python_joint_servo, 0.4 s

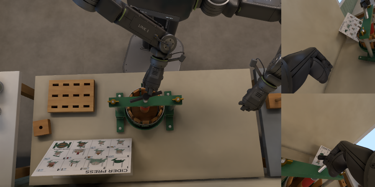R joints 138 0 -118 115 71 -71 128, 466 68 1138, 33 5 -94, 94 -13 32, 0, tips 17 37 68, 16 31 101, 5 37 63, -8 34 55, -19 32 50. L joints 90 97 -71 117 98 -64 0, 431 399 1143, 10 -3 -99, -94 34 -10, 0, tips 18 -37 67, 15 -40 105, 5 -37 62, -8 -34 55, -19 -32 50. Torso joints 749. Base. Camera 675 65 2048, -20 -5 -98, -24 97 0
right.servo_j([2.413, 0.005, -2.053, 2.015, 1.241, -1.237, 2.232])
right.gripper.move(0.000)
right.move_thumb(0.017, 0.037, 0.068)
right.move_index(0.016, 0.031, 0.101)
right.move_middle(0.005, 0.037, 0.063)
right.move_ring(-0.008, 0.034, 0.055)
right.move_little(-0.019, 0.032, 0.050)
left.servo_j([1.575, 1.702, -1.244, 2.035, 1.713, -1.119, 0.008])
left.gripper.move(0.000)
left.move_thumb(0.018, -0.037, 0.067)
left.move_index(0.015, -0.040, 0.105)
left.move_middle(0.005, -0.037, 0.062)
left.move_ring(-0.008, -0.034, 0.055)
left.move_little(-0.019, -0.032, 0.050)
torso.move(0.749)
base.move(0.000, 0.000, 0.000)

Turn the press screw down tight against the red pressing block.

right.servo_j([2.397, -0.005, -2.060, 1.975, 1.233, -1.226, 2.211])
right.move_thumb(0.018, 0.037, 0.068)
right.move_index(0.015, 0.035, 0.102)
right.move_middle(0.005, 0.037, 0.062)
right.move_ring(-0.008, 0.033, 0.056)
left.servo_j([1.574, 1.700, -1.245, 2.032, 1.713, -1.118, 0.006])
left.move_little(-0.018, -0.032, 0.050)
